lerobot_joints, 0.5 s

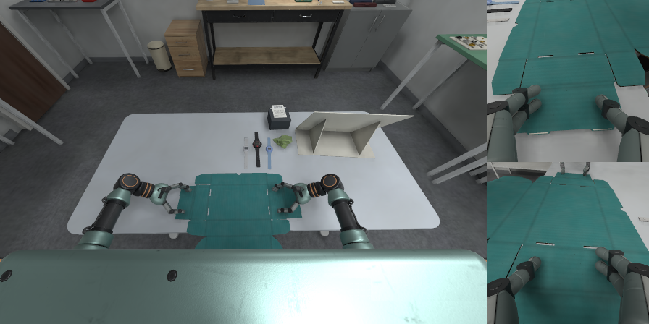R joints -5 17 87 70 -88 -14, 376 -159 21, -3 80 -61, 99 10 9, 80, tips 0 -49 146, 12 48 147, -12 49 147. L joints -7 31 86 77 -84 -15, 373 267 22, 0 -71 -71, -99 8 -8, 80, tips 0 49 145, 12 -47 147, -12 -48 147. Torso joints 743. Base. Head 0 57. Camera 118 0 741, 54 0 -84, 0 -100 0
{"right_j1.pos": -4.6, "right_j2.pos": 16.9, "right_j3.pos": 86.6, "right_j4.pos": 69.7, "right_j5.pos": -87.7, "right_j6.pos": -14.3, "right_grip.pos": 64, "right_thumb_x.pos": 0.0, "right_thumb_y.pos": -48.8, "right_thumb_z.pos": 145.8, "right_index_x.pos": 11.5, "right_index_y.pos": 48.3, "right_index_z.pos": 146.6, "right_middle_x.pos": -11.5, "right_middle_y.pos": 49.0, "right_middle_z.pos": 146.7, "left_j1.pos": -6.6, "left_j2.pos": 31.5, "left_j3.pos": 85.9, "left_j4.pos": 77.0, "left_j5.pos": -84.5, "left_j6.pos": -15.2, "left_grip.pos": 63, "left_thumb_x.pos": 0.0, "left_thumb_y.pos": 49.4, "left_thumb_z.pos": 145.4, "left_index_x.pos": 11.5, "left_index_y.pos": -47.4, "left_index_z.pos": 146.7, "left_middle_x.pos": -11.5, "left_middle_y.pos": -47.6, "left_middle_z.pos": 146.6, "t1.pos": 742.9, "forward.pos": 0.0, "left.pos": 0.0, "turn_left.pos": 0.0, "pan.pos": -0.1, "tilt.pos": 57.3}

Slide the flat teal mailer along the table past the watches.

{"right_j1.pos": -5.1, "right_j2.pos": 23.0, "right_j3.pos": 83.7, "right_j4.pos": 75.5, "right_j5.pos": -86.6, "right_j6.pos": -17.4, "right_grip.pos": 61, "right_thumb_x.pos": 0.0, "right_thumb_y.pos": -47.5, "right_thumb_z.pos": 145.7, "right_index_x.pos": 11.5, "right_index_y.pos": 48.2, "right_index_z.pos": 146.7, "right_middle_x.pos": -11.5, "right_middle_y.pos": 45.5, "right_middle_z.pos": 147.3, "left_j1.pos": -7.5, "left_j2.pos": 25.2, "left_j3.pos": 89.9, "left_j4.pos": 70.0, "left_j5.pos": -84.8, "left_j6.pos": -11.9, "left_grip.pos": 64, "left_thumb_x.pos": 0.0, "left_thumb_y.pos": 50.5, "left_thumb_z.pos": 145.7, "left_index_x.pos": 11.5, "left_index_y.pos": -47.8, "left_index_z.pos": 146.7, "left_middle_x.pos": -11.5, "left_middle_y.pos": -48.6, "left_middle_z.pos": 146.6, "t1.pos": 741.8, "forward.pos": 3.3, "left.pos": 38.0, "turn_left.pos": 0.1, "pan.pos": -0.1, "tilt.pos": 57.3}
